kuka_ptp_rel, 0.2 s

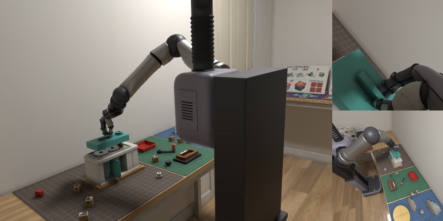R joints 125 7 42 100 76 41 -83, 531 44 193, 0 0 -100, 100 8 0, 7, tips 13 27 104, 20 47 105, 6 47 106, -9 34 51. Torso joints 831. Base. Camera -437 639 552, 69 -68 -23, -71 -70 -5

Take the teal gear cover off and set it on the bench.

PTP_REL {A1 4.09, A2 1.81, A3 1.95, A4 2.33, A5 4.33, A6 1.91, A7 -3.14}
GRIP(0.0)
SET_ring({ring_x 0.0, ring_y 1.0, ring_z -1.7})
